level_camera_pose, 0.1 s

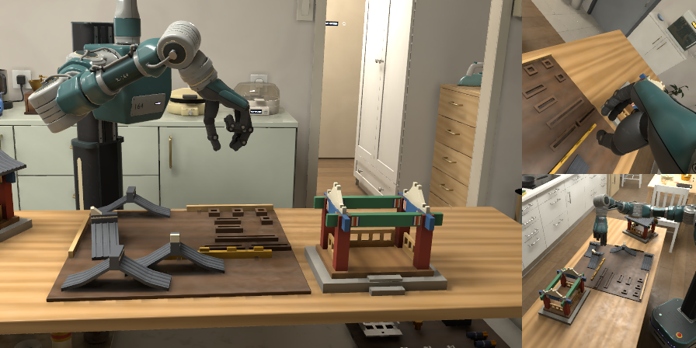R -64 238 1154, -1 100 0, 90 1 44, 22, tips 16 28 124, 24 66 125, 6 65 125, -10 40 66, -21 39 60. Base. Camera 480, 1 25 97, 100 -3 0
R484559539499600500590501544022t500500500i500500500m500500500r500500500l500500500 B500500500

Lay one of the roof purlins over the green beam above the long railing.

R484560538499600500590501544022i500501500 B472478500
